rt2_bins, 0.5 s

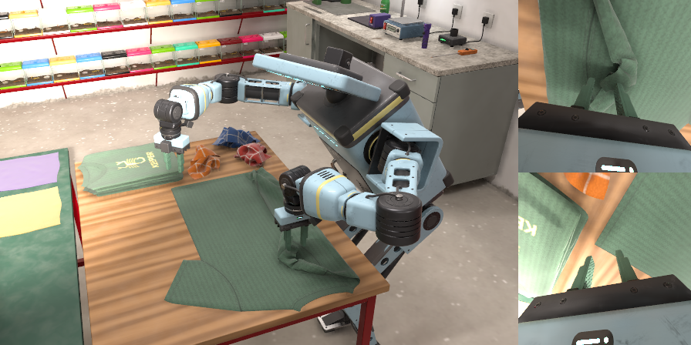R 624 -237 877, 1 0 -100, -71 71 0, 39. L 385 236 823, -1 0 -100, 100 0 -1, 37. Base. Camera 857 1220 1693, -30 -81 -50, -93 36 -2

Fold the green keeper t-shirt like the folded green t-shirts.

0 128 128 128 128 128 128 163 128 128 117 128 128 128 170 128 128 128
